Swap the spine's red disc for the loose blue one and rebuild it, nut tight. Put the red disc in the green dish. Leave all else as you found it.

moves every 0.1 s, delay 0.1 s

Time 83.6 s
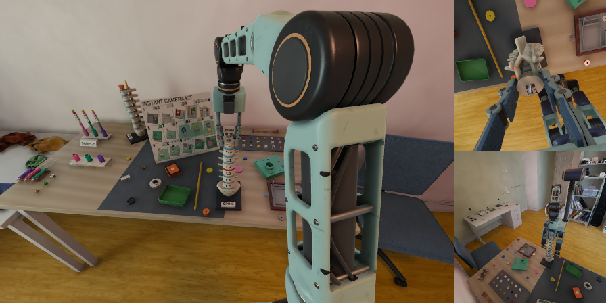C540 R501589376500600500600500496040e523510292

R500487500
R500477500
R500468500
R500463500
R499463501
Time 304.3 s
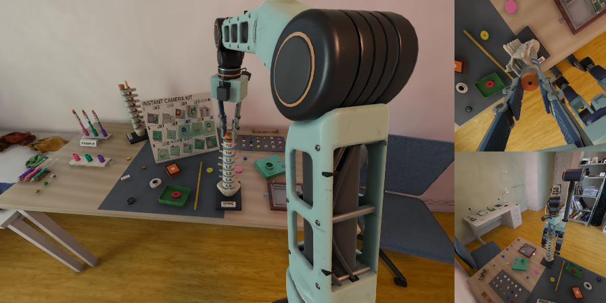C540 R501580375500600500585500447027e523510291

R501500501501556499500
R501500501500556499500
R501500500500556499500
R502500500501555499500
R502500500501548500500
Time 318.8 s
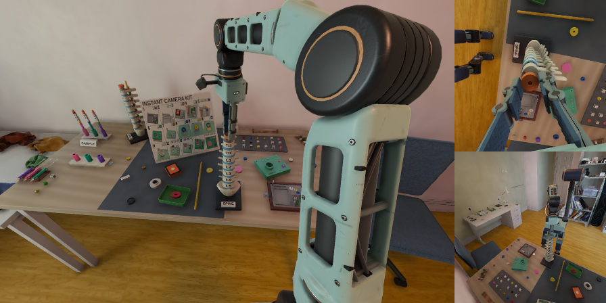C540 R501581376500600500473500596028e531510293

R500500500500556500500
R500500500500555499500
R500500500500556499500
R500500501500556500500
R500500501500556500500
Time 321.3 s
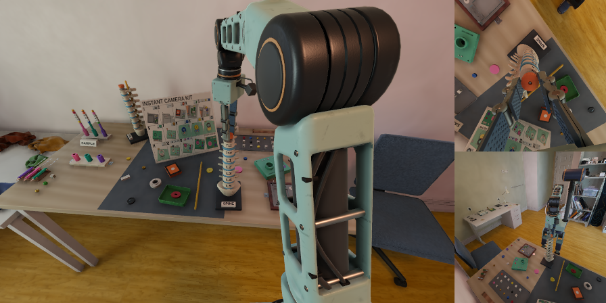C540 R501581376500600500457500410031e518510290

R499500500500448500500
R499501500500444500500
R500500500499444500500
R501500500499443500500
R500500500500444500500
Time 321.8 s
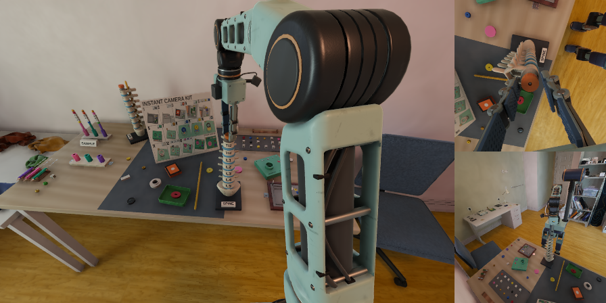C540 R501580376500600500551500414038e521510291

R500500500500444501500
R500500500500445501500
R500500500500444500500
R500500500500444500500
R500500500500444500500
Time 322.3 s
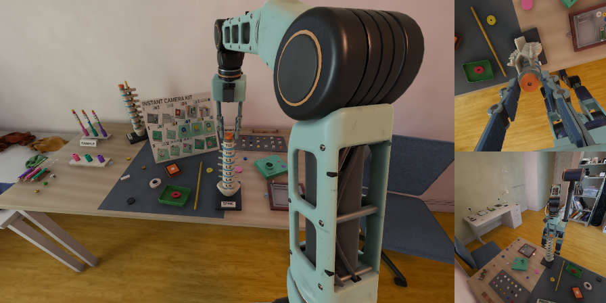C540 R501581375500600500600500500038e524510291

R500500500499444500500
R500500500499444500500
R500500500500444500500
R500500500500444501500
R500500500500444501500
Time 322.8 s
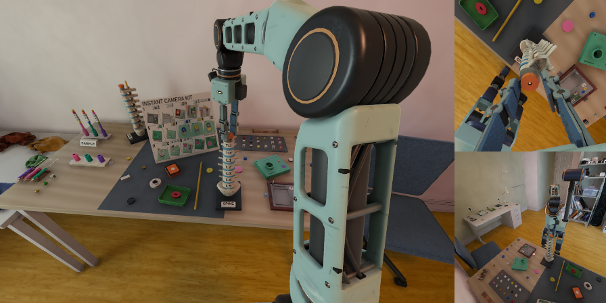C540 R501581376500600500550500586038e527510292

R500500500500444500500
R500500500500444500500
R500500500500444500500
R500500500500445500500
R500500500500453500500e509502504
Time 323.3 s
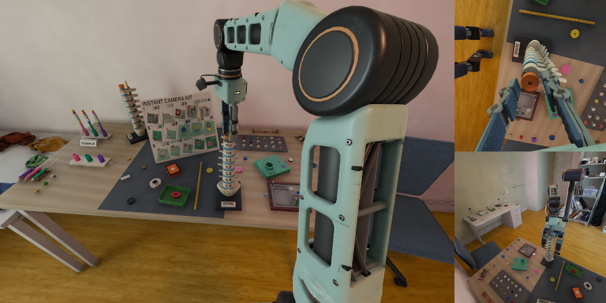C540 R501581376500600500450500587038e530510293

R500500500500466500486
R501500500500493500500
R500500500500522500500
R499500500500542500500
R500500499500552500500
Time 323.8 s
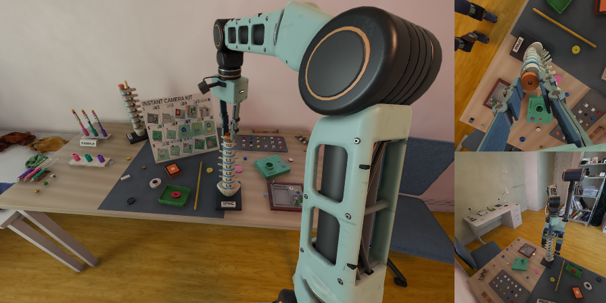C540 R501581376500600500438500579028e532511294

R500500499500555500500
R500500500500556500495
R499500500500556500500
R499500500500556499500
R499500500500556499500
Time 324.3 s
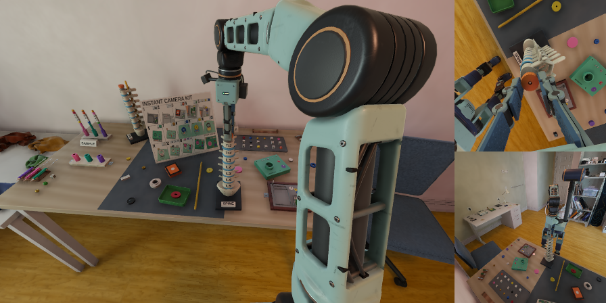C540 R501581376500600500525500597028e529510292

R500500501500555500500
R500500501500556500500
R500500501500556500500
R500500501501556499500
R500500501501554499500
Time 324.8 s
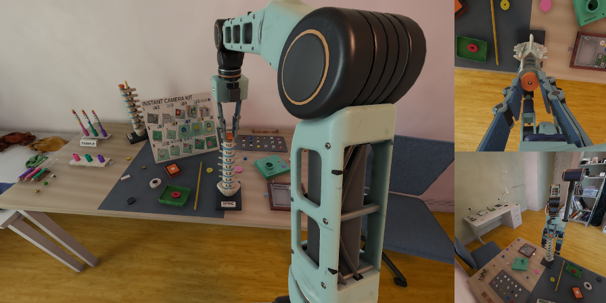C540 R501581375500600500599500517028e525510292

R501500501500540499500
R501500501500526499500
R501500501500520499500
R501500501501519499500
R501500501501519499500
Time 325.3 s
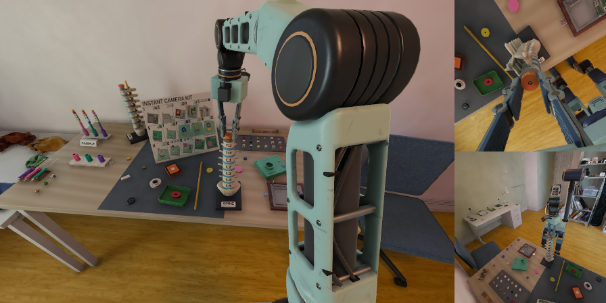C540 R501581375499600500592501461028e523510291

R501500501500521499500
R501500501500533499500
R501500501500547499500
R501500501500555499500
R502500501500557499500
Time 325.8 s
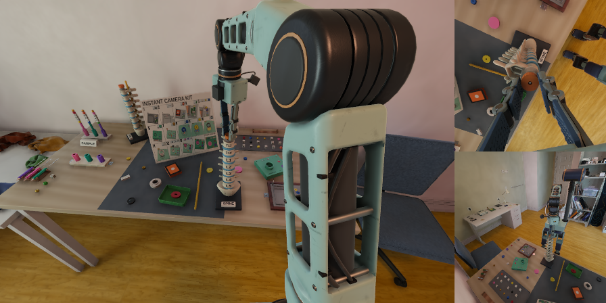C540 R500581376499600500548501412028e522509290

R502500500500556499500
R502500500500553499500
R502500500499538499500
R502500500499521499500
R502500500499514499500
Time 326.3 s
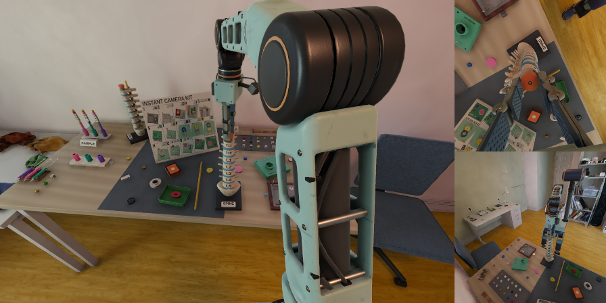C540 R501581376499600501467500405028e519509290

R502500500499512499500
R502500500500512499500
R501500500500497500500
hold
hold
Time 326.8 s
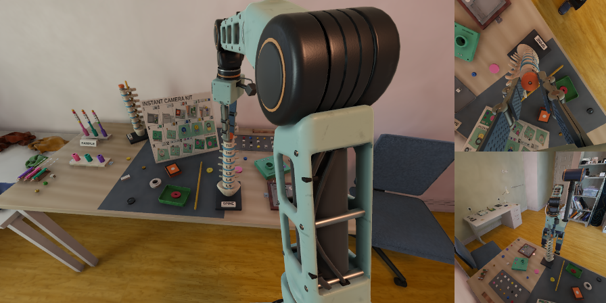C540 R500581376500600500455500411028e518510290

hold
hold
R501501500500501500490
R501503500500504500500
R501503500500509500500
R501503500500514500500
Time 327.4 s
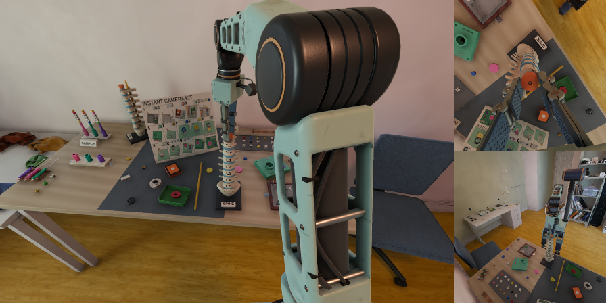C540 R500581376500600500452500412027e518510290

R500503500500516500500
R500503500500514500500
R500503500500509500500
hold
hold
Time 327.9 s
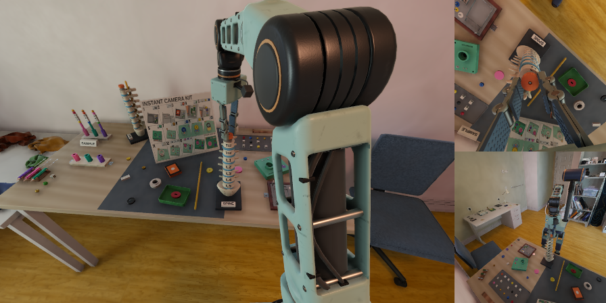C540 R500581376500600500435500424027e517510290

R500503500500501500500
R500503500500503500500
R500503500500507500500
R500503500500510500500
R500503500500511500500
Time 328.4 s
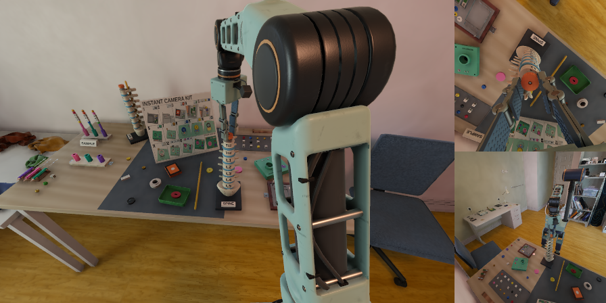C540 R500581376499600500430500429027e517510290

R500503500500510500500
R500503500500506500500
hold
hold
R500503500500504500500
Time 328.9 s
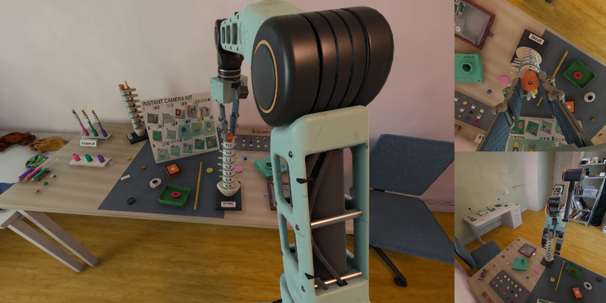C540 R500581376499600501422500437027e517510290

R500503500500508500500
R500503500500511500500
R500503500500512500500
R500503500500513500500
R500503500500512499500
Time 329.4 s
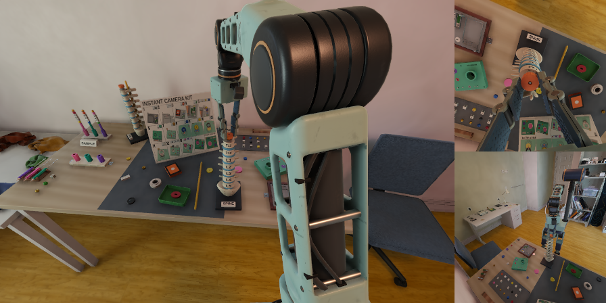C540 R500581376499600501413500450027e516510290

hold
hold
hold
R500501499500501500510
R500500499500499500500
R500500500500487499500
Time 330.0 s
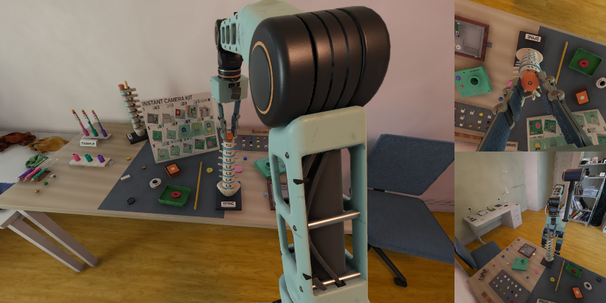C540 R501581376499600500410499457028e516510289

R499499500500473499500
R499500500500460500500
R500500500500452501500
R501500500500450501500
R500500500500449500500
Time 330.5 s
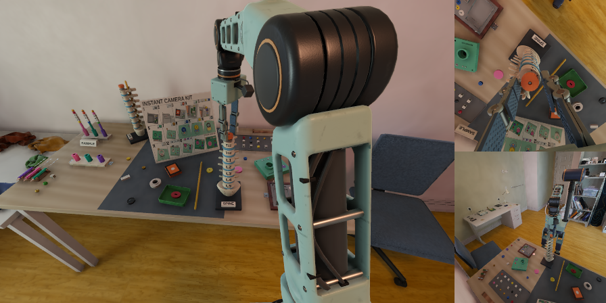C540 R500581376499600500445500416037e518510290

R500500500500448500500
R500500500500448500500
R500500500500449500500
R500500500500449500500
R500500500499449501500
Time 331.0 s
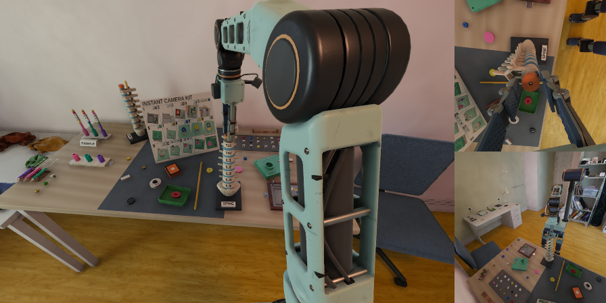C540 R501581376500600500536501407037e521510290

R500500500499450501500
R500500500500457500500
R499500500500466500500
R500500500500480500500
hold
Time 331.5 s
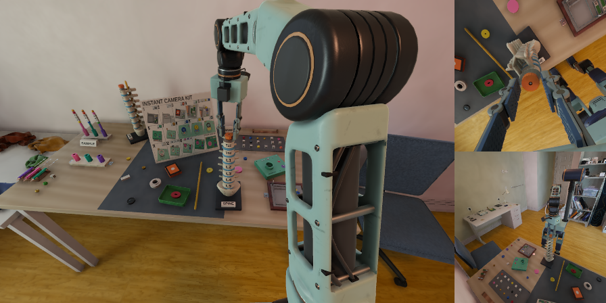C540 R500581376499600500593500464037e523510291

hold
hold
R500500500500500500487
hold
hold
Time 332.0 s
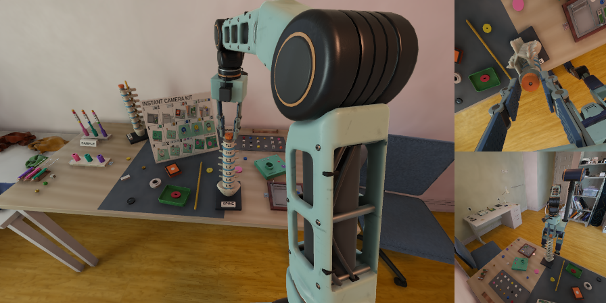C540 R501581376499600500595500470035e523510291

R499500500
hold
R499500500500500500495
R499500500500502500500
R499500500500505500500
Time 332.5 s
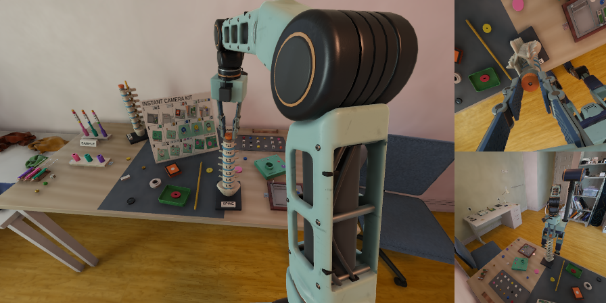C540 R501581376500600500595500470028e523510291

R500500500500500500500
hold
hold
hold
hold
R500500500500500500490
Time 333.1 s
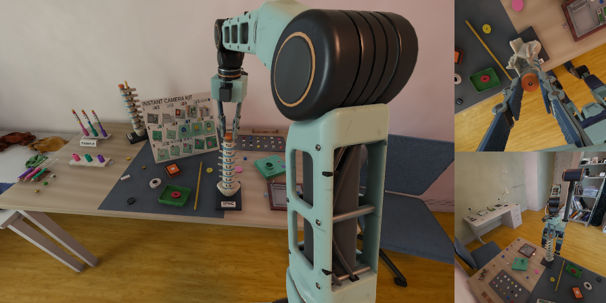C540 R501581376500600500595500469028e523510291

R500501500
R500503500
R500503500500505500500
R499503500500511500500
R499503500500517500500
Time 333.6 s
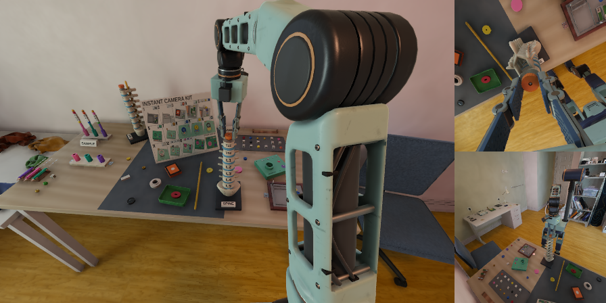C540 R501581376500600500594500465027e523510291

R499503500500519500500
R499503500500516500500
R499503500500511500500
R499503500500509500500
R499503500500509500500
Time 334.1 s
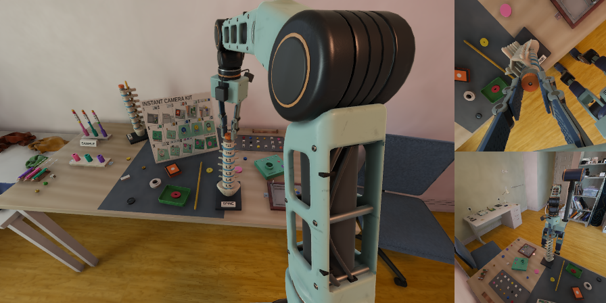C540 R501581376499600500582500443027e522510291

R499503500500509500500
R499503500500509500500
R499503500500508500500
R499503500500507500500
R499503500500507500500
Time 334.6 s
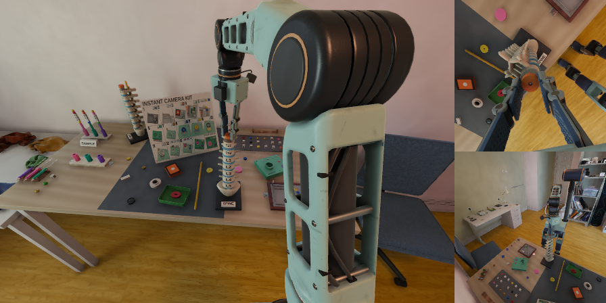C540 R501581376499600500574501432027e522510291

R499503500500507500500
R499503500500507500500
R499503500500507500500
hold
hold
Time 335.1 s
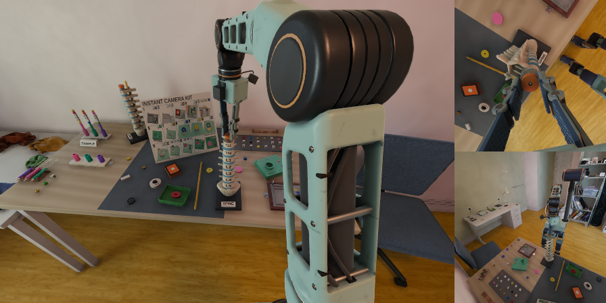C540 R501581376499600500566501425027e521510291

R499502500
R499500500500501500511
hold
hold
hold
R501499500
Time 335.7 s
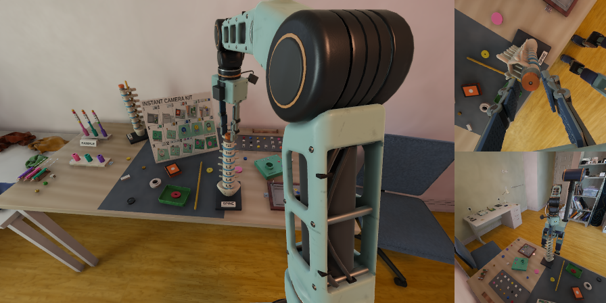C540 R500581376499600500565500424039e522510291

R501493500
R500486500
R500484500500498500500
R499486500500494500487
R498492500500489500500
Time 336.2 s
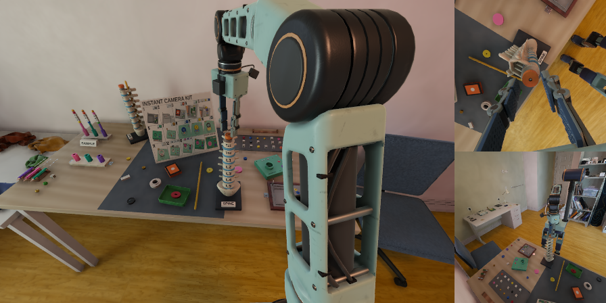C540 R501576376499600500566501425039e522510291

R495495500500484500500
R493497499499481500500
R491497498500481500500
R490497498500481500500
R489497497500481500500
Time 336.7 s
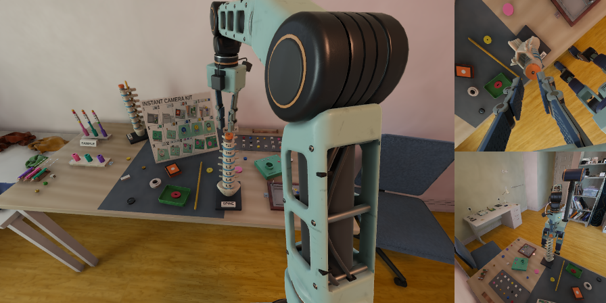C540 R498573375499600500585501447026e521510291

R488498497500481500500
R487498497500481500500
R487497497500481500500
R487498497500481500500
R486499497500481500500
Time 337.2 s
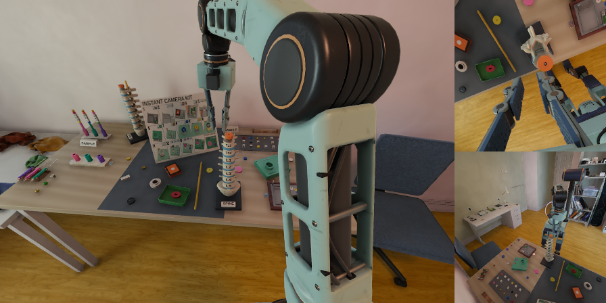C540 R491571374500600500598500480026e520510292

R485500497500481500500
R485501497500482500500
R485501497500481500500
R485502497500481500500
R485503497500481500500
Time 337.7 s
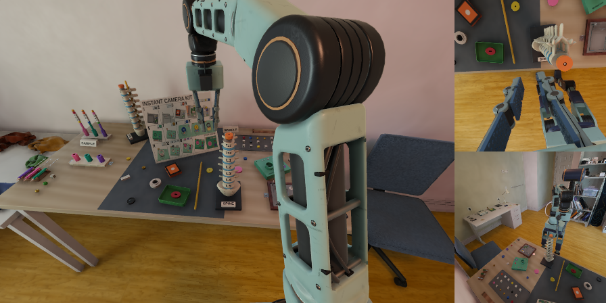C540 R483571372500600500599500516026e519511293

R485504497499481501500
R485504496499481501500
R486505496500482500500
R486506496500482500500
R485508497500481500500
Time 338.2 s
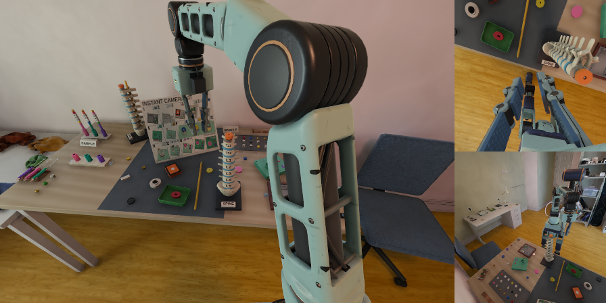C540 R476573371500600499588500547026e517512294

R486509497500481500500
R487510496500481500500
R487510496500481501500
R487511497500481501500
R489512498500482500500
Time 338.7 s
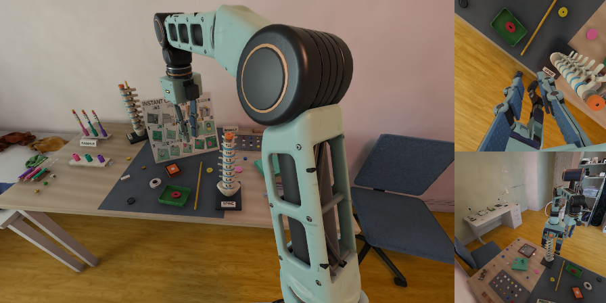C540 R468578369500600500564500577026e515513296

R493508499500489500500
hold
hold
hold
R496506498500492500500
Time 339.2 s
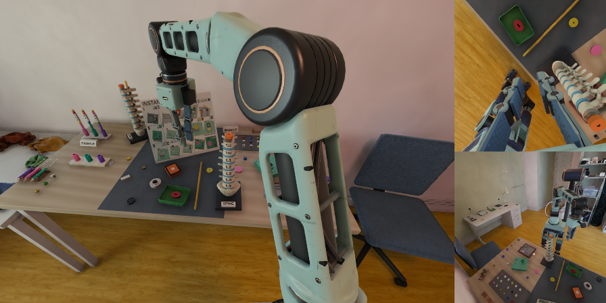C540 R465581368500600500550500587026e515514297

R493512497500484500500
R491516497500481500500
R492516498500481500500
R493516498500481501500
R494517498500481501500
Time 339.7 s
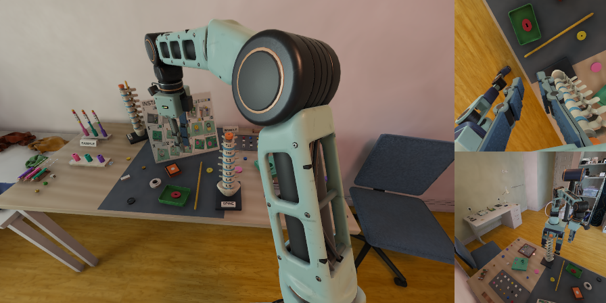C540 R461587367500600500526500597026e514515298

R495518498500481500500
R496519497500481500500
R496519498500481500500
R497518498500481500500
R497519498500481500500
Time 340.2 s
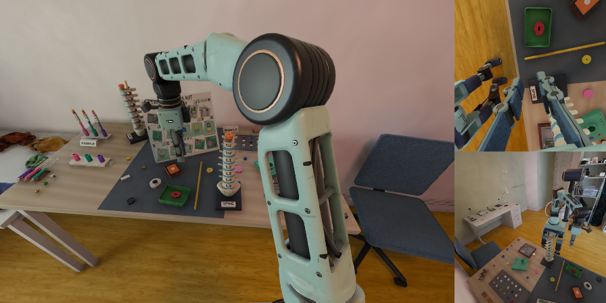C540 R458597366500600500490500600026e515516300

R498520498500481501500
R500521498500481501500
R500521498500481500500
R500521497500481500500
R501522498500481500500
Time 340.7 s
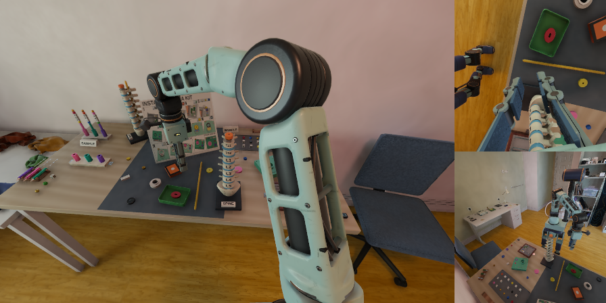C540 R458608365500600500456500590026e515518303

R503522498500481501500
R503523498500481501500
R504523497501482500500
R504524497501481500500
R505524497500481500500
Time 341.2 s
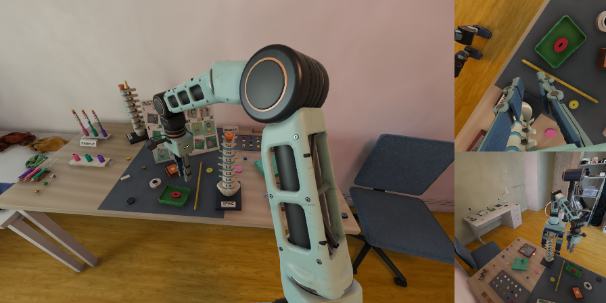C540 R459621364500600500427500568026e517520306

R506525497500481500500
R506526497500481500500
R505528496500481500500
R505530496500481501500
R505531496500481501500
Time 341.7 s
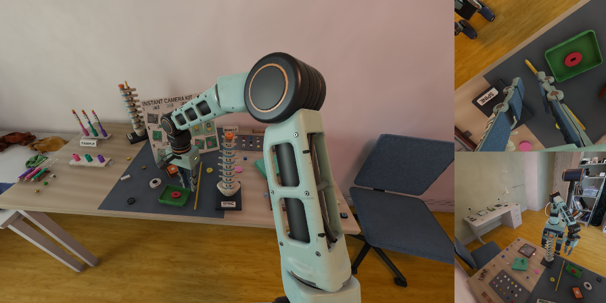C540 R462633362500600500409500541026e520523311

R504533496500482500500
R502535496500483500500
R500533498500485500500
R501528499500488500500
R500520500500494500500
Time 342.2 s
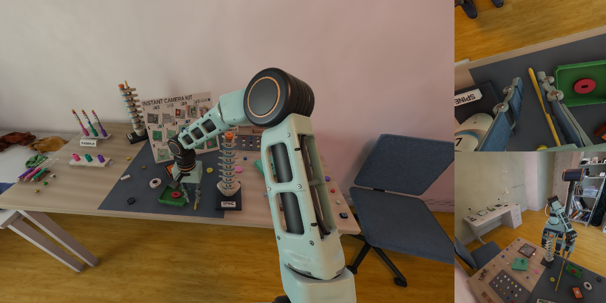C540 R463653360500600500400500506026e520530319

R500514500500498500500
R500506500
hold
hold
hold
